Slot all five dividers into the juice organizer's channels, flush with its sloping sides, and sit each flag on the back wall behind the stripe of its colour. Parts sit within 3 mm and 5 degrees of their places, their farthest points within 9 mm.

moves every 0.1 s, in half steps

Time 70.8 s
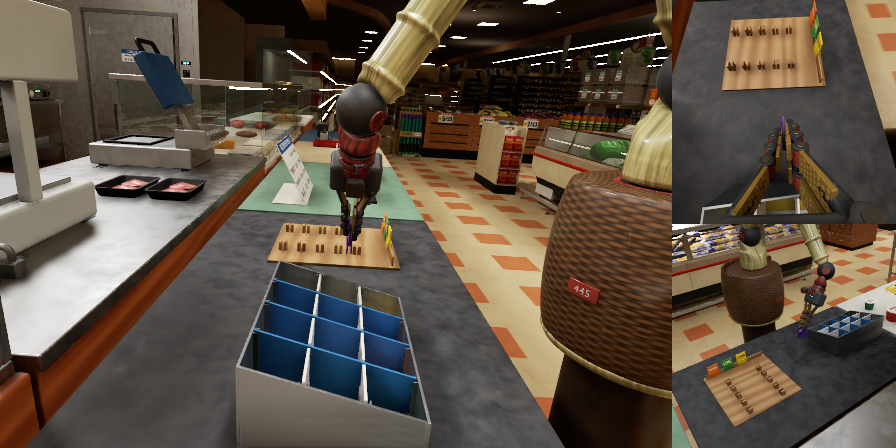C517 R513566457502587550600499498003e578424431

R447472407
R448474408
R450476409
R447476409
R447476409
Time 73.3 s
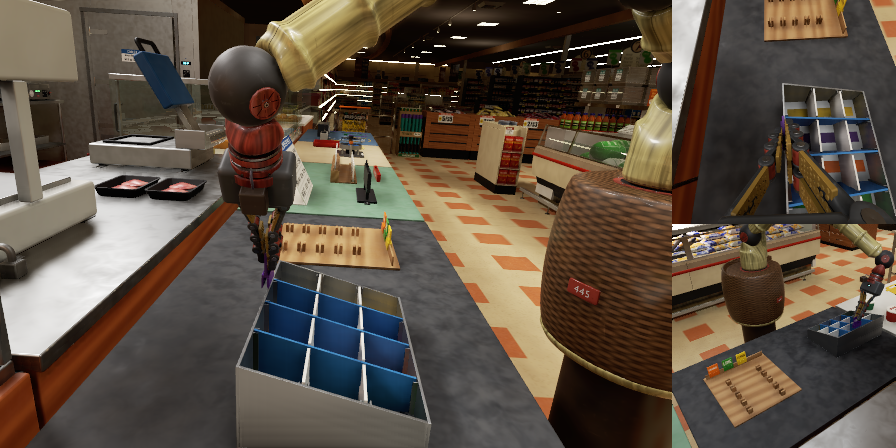C517 R481561402503587549600499497003e564446403

R503516503
R503514503
R503516503
R503516503
R503516503
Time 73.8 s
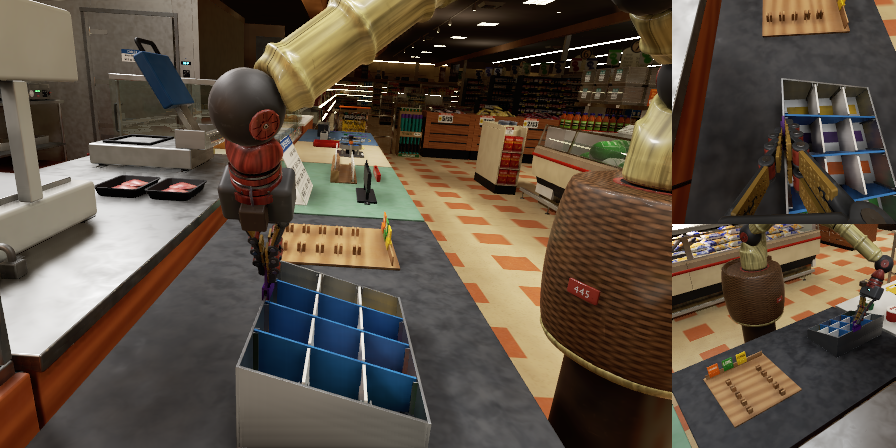C517 R481566402503587550600498497003e563450403

R501512501
R501506501
hold
hold
hold
hold
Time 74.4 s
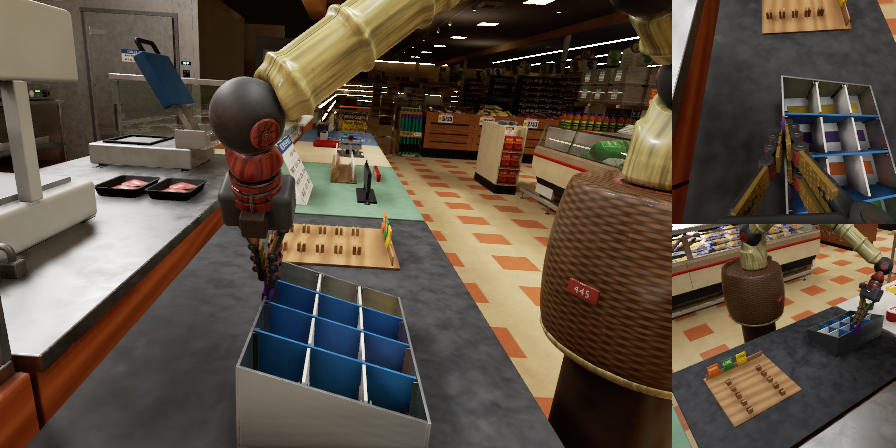C517 R481568402503587549600499497003e563451402

R503496503500500500516
hold
hold
hold
hold
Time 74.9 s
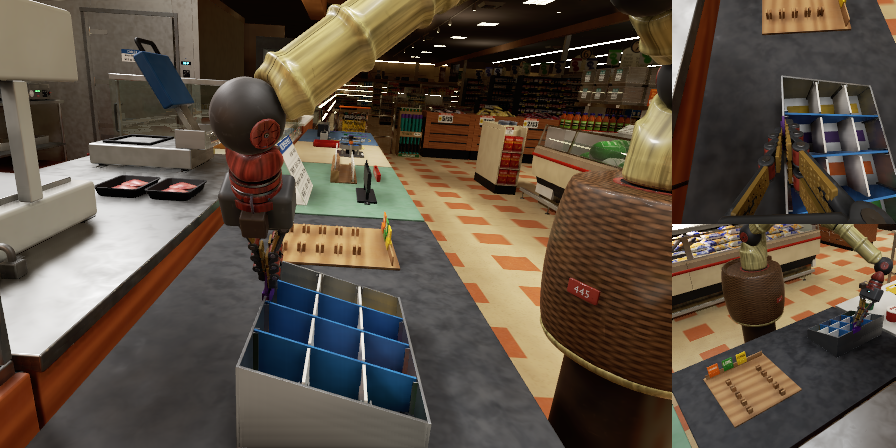C517 R481568402503587550600499497006e563451402

hold
hold
hold
R501494501
R501484501
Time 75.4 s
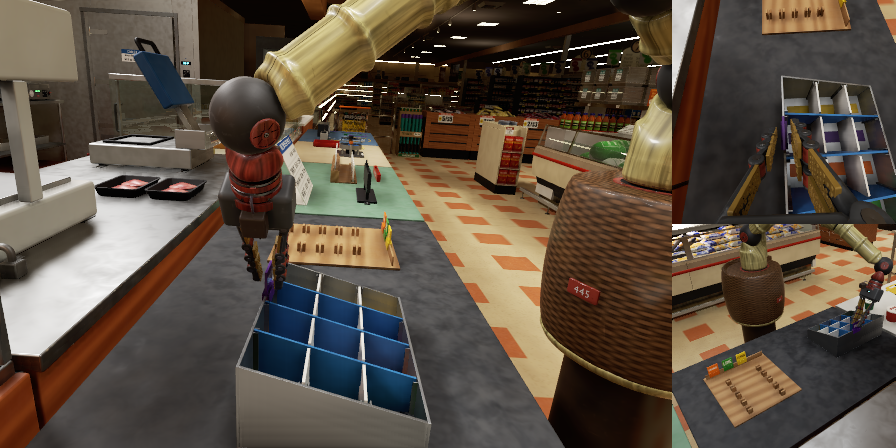C517 R481568402503587550600499497022e563451402

R502470504
R506452511
R514442523
R531456555
R546480587
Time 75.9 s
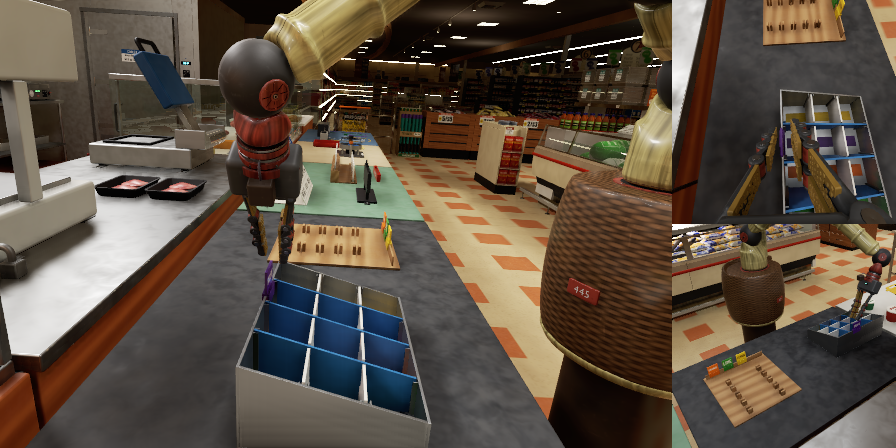C517 R483557407502587549600499497022e566440406

R552500603
R552504603
R552506601
R552506601
R552508601
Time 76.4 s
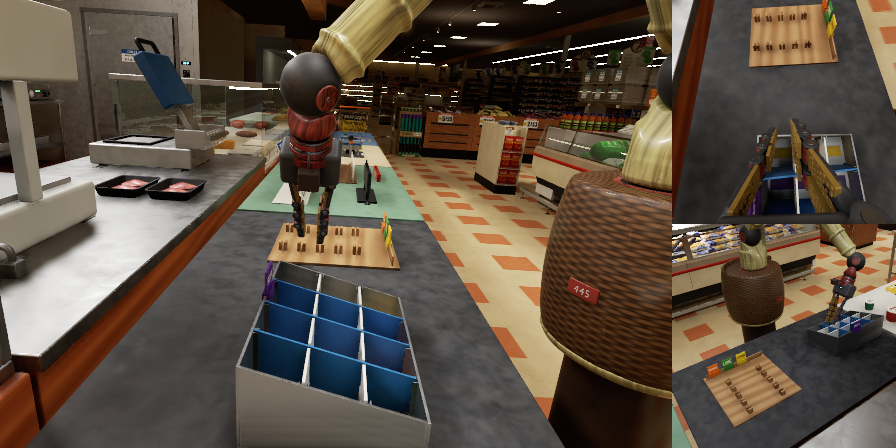C517 R497559435502587549600499497022e572428420

R555510600
R555510600
R553510599
R553510599
R553510599503500500500
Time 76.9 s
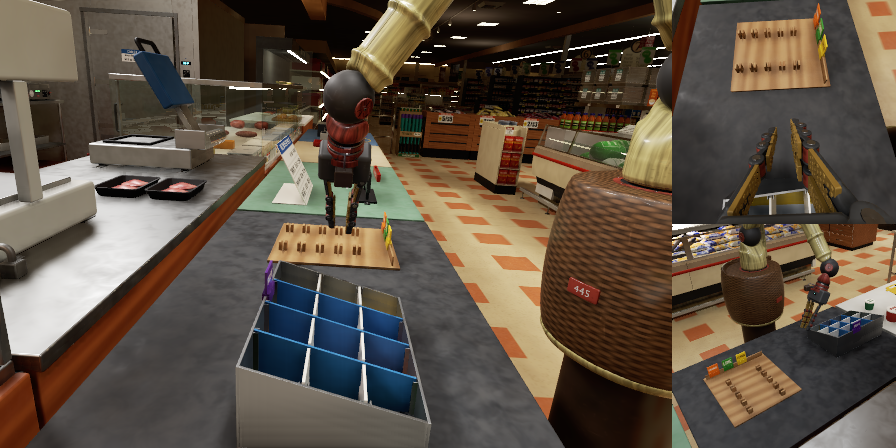C517 R510563461502587549600499497022e577422434

R553510599
R553510599
R553510599
R555510598
R553510596
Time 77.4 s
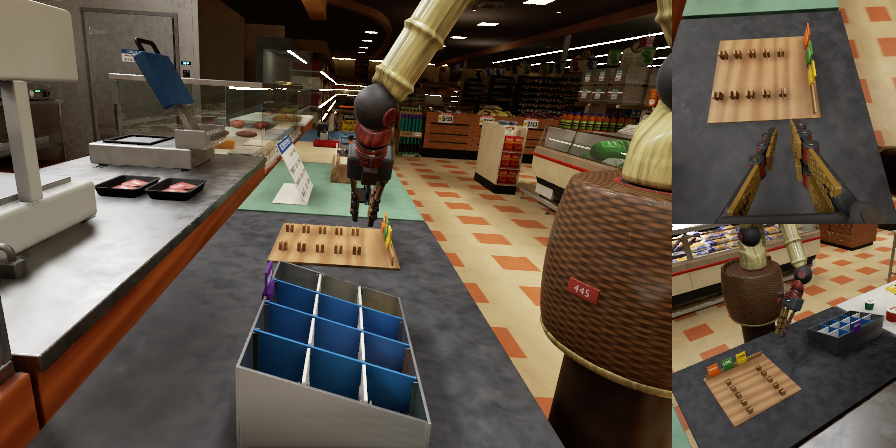C517 R524567488503587549600499497022e582420448

R553512596
R555514598501498499500
R555514598
R552516598
R550520594501500501500
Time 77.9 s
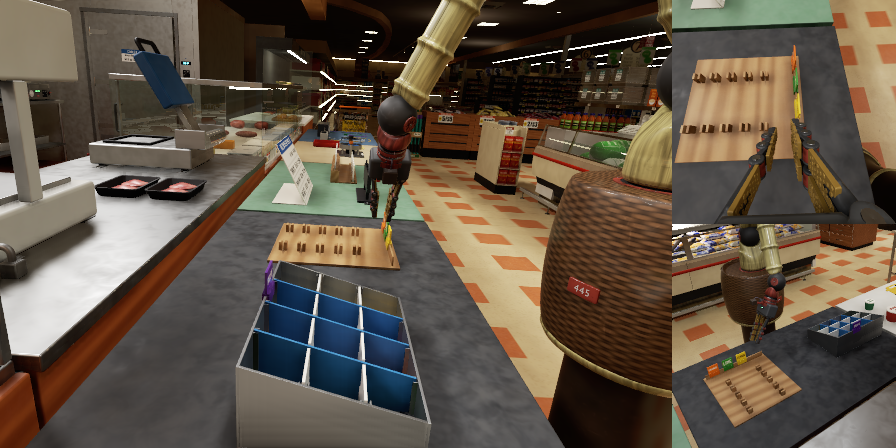C517 R537571515503587549600498498022e587421464

R545522581
R536522565
R525522541
R512518522
R506508508
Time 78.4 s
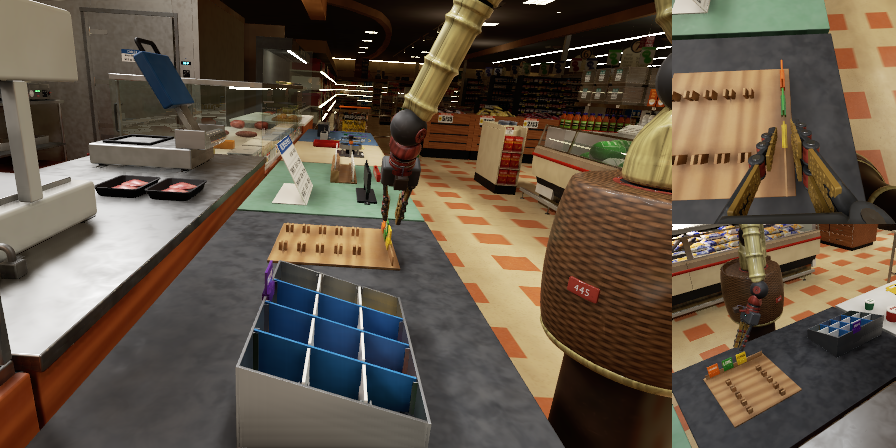C517 R545578530502587549600499498022e590426474

hold
hold
R501496499
hold
hold
R503496497
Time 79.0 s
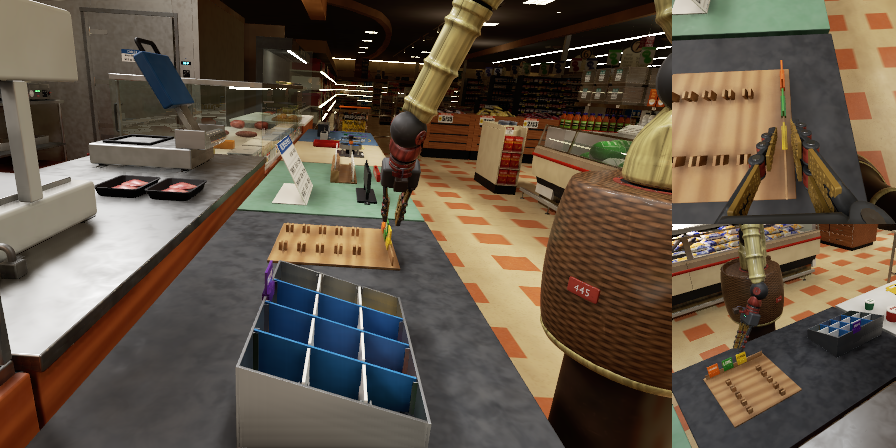C517 R545579530502587550600499498022e590426474

hold
hold
hold
R503506497
R503516497
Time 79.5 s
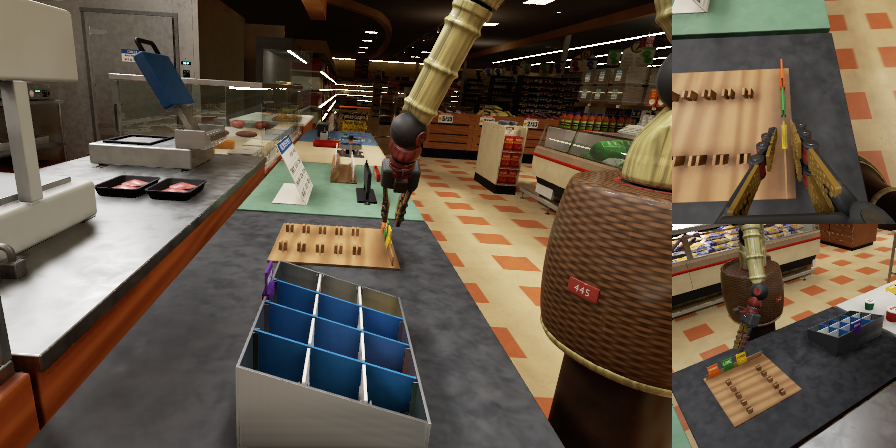C517 R545580530502587550600499498022e589427474

R503528500
R503534500501500501500
R504534498
R501524499501500501478
R504516498
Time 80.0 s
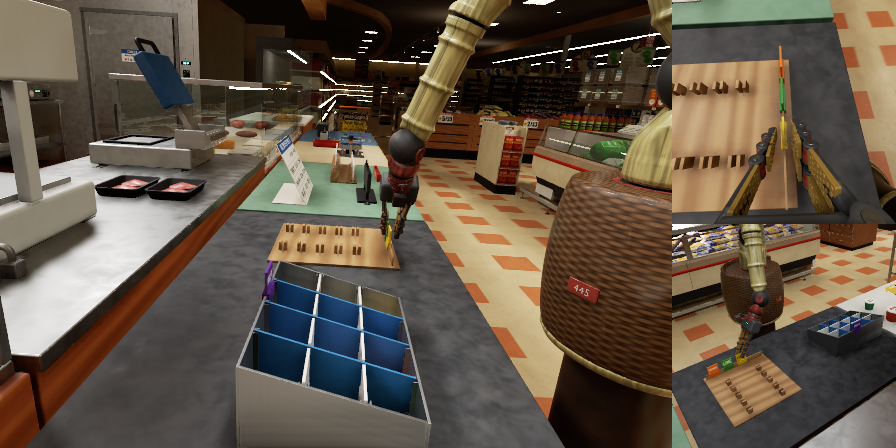C517 R545588530502586550600499498022e587434475

R501508499
hold
hold
hold
Re507506498
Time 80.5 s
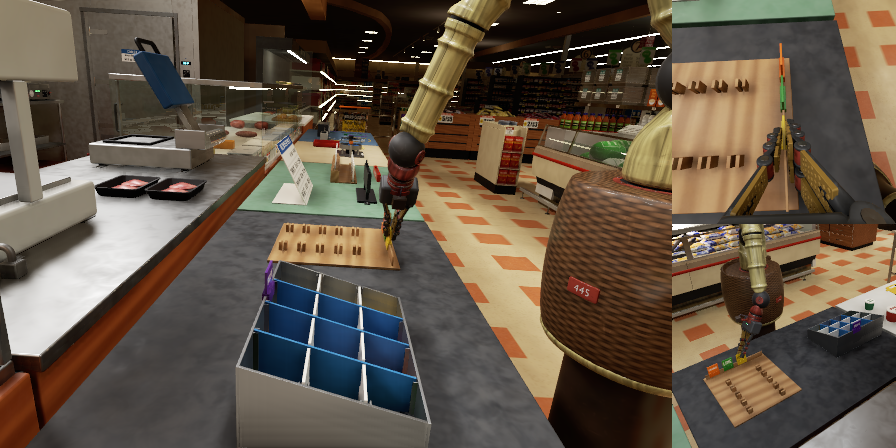C517 R545589530502586551600499498004e586435475

hold
hold
hold
R503486500
R503472497
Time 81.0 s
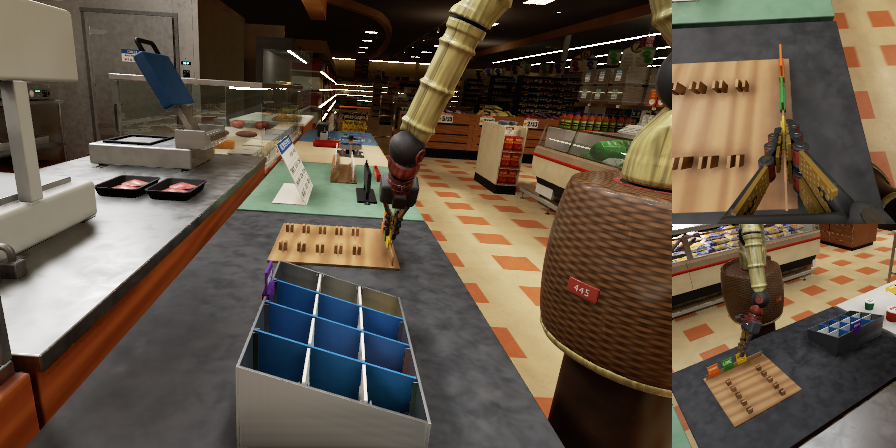C517 R545588530502586551600499498003e587435475

R494458486
R486452468
R467452444
R456460423
R450466412
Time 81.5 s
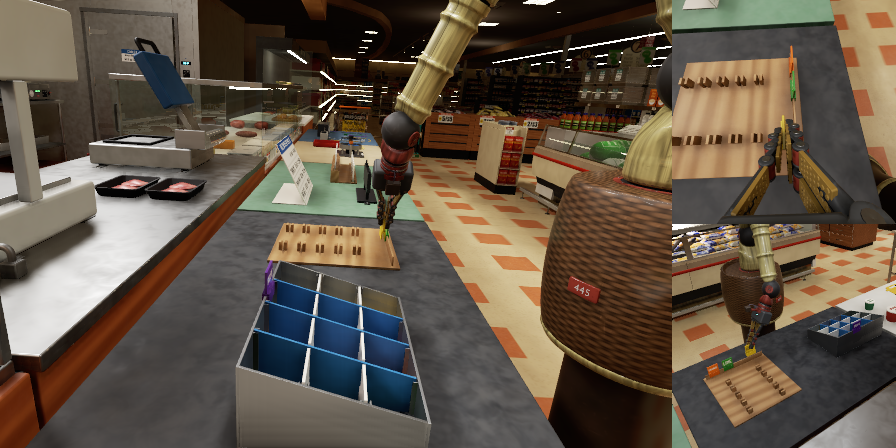C517 R538577517502586551600499498003e586427466

R449470411
R449470411
R449472411
R448474408
R447474409
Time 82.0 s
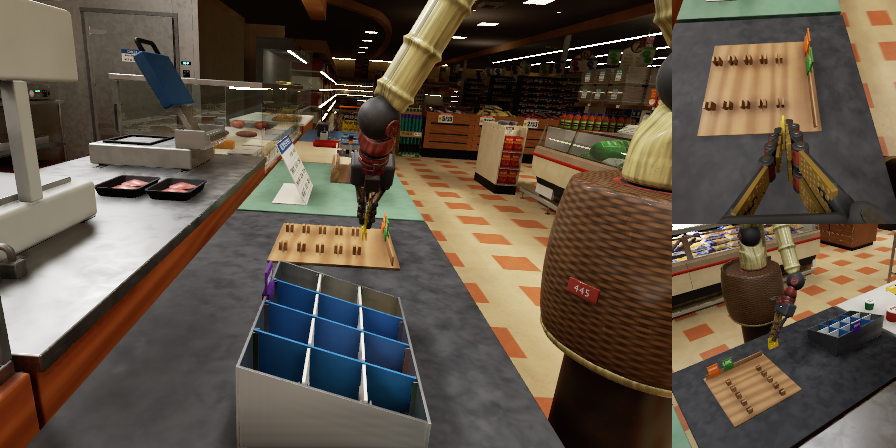C517 R523570493502586551600499498003e581424452

R447474409
R448476408
R447474409
R449476411
R447474409
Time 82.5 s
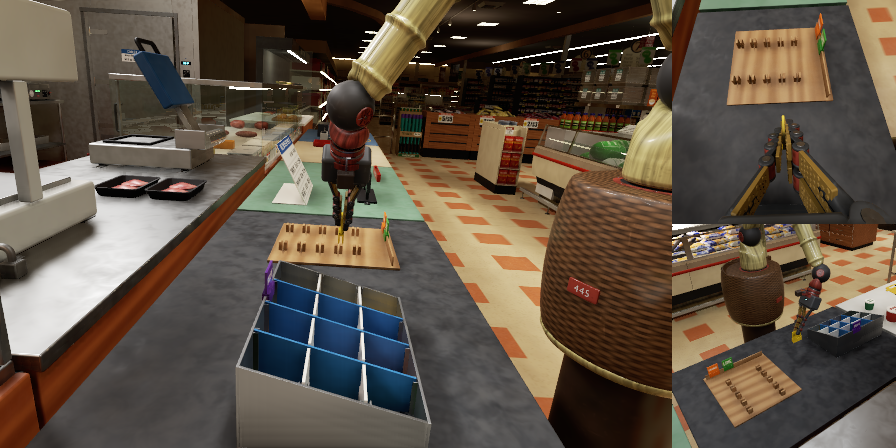C517 R509565469502586551600499498003e576424438

R448476408
R448476408
R449476411
R449478411
R449480411
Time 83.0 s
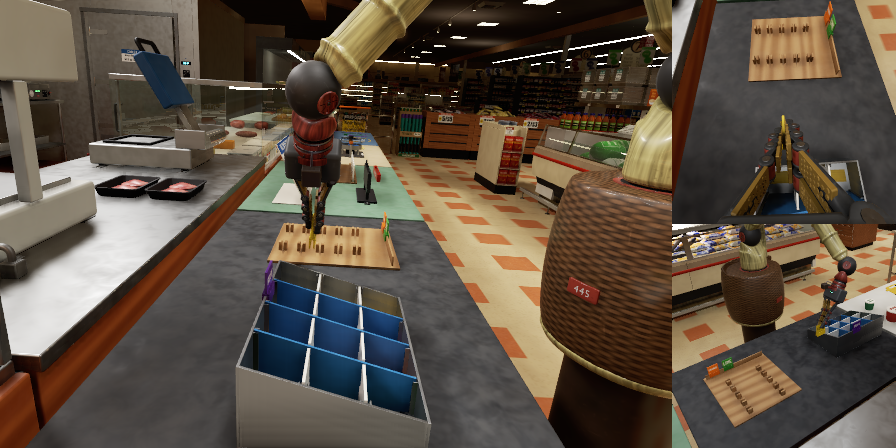C517 R494559444503586551600498498003e571428425

R449482411
R450484412
R456492423499500501500
R465500437
R477508460
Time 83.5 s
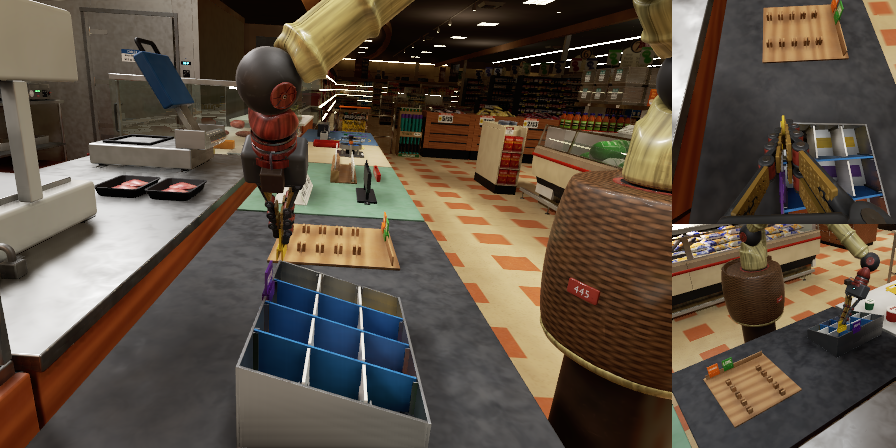C517 R482558424503586551600498497003e565438414

R489510479
R497506495
hold
hold
hold
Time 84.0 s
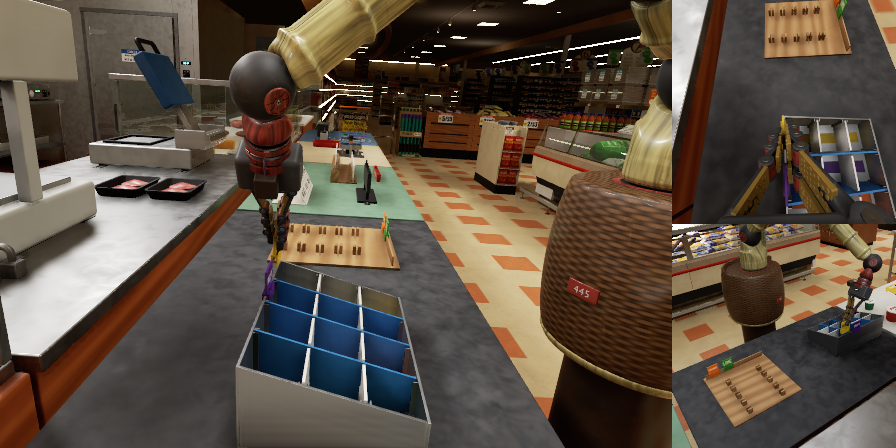C517 R481560422502586550600499498003e564440413

hold
hold
hold
R503496503
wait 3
R504504501500502500500
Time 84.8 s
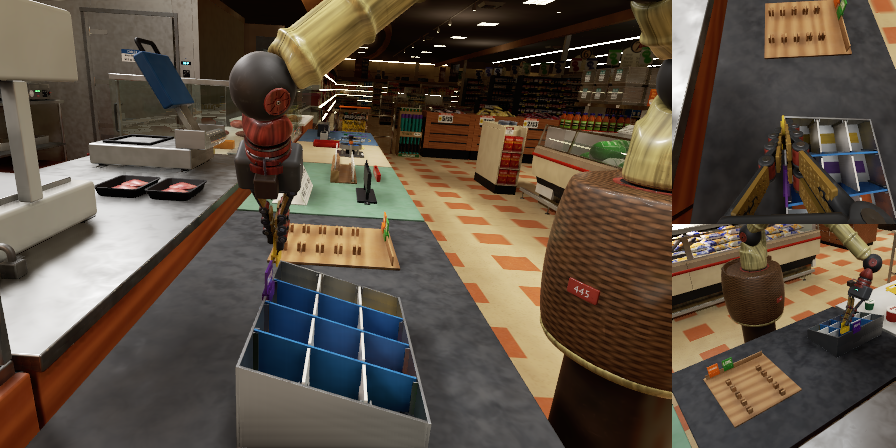C517 R481560422502586550600499498003e564440413

R504512501
R503516503
R501516501
R504516501
R504516501
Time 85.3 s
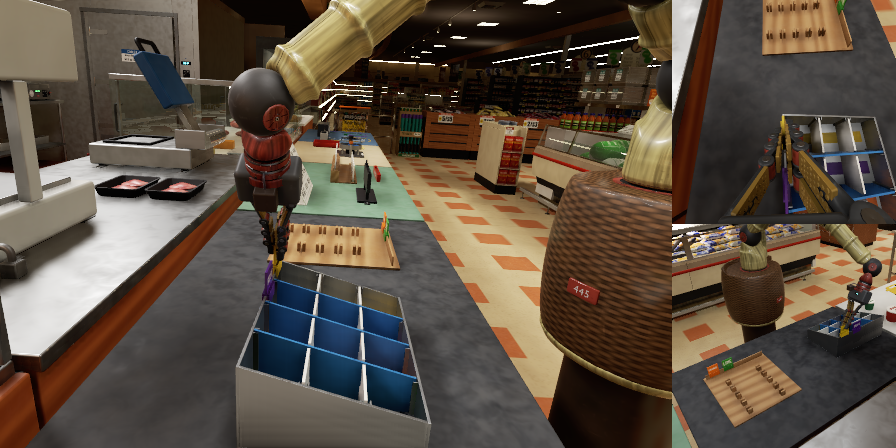C517 R481565422503586550600499497003e563444413

R503514500
R501512501
R501506501
hold
hold
R504496501
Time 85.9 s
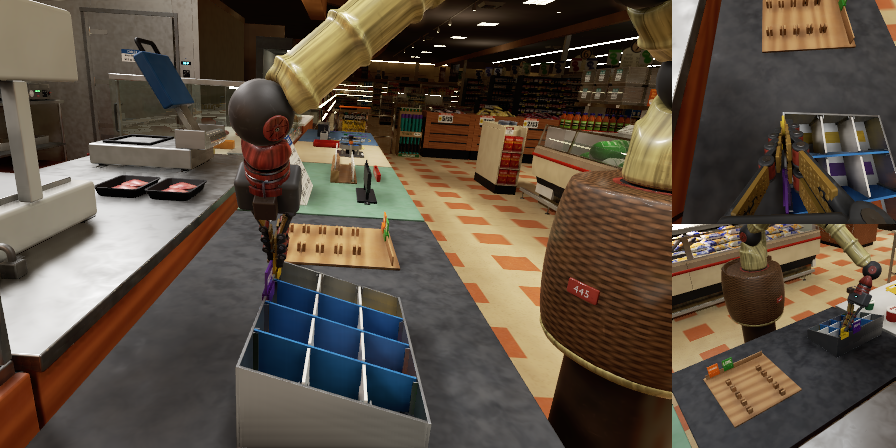C517 R481568422503586550600499497003e562446412

hold
hold
R501496501500500500516
hold
hold
